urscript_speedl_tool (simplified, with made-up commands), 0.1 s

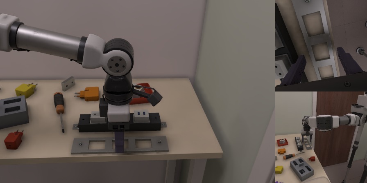R -38 444 491, 0 100 1, 5 1 -100, 68. Base. Camera 474, 1 53 85, 100 -2 0

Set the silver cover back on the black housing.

speedl(in_tool([0.001, 0.001, 0.051, 0.00, 0.00, 0.00]), a=5)
rq_move(98)
set_base([0.000, 0.000, 0.00])
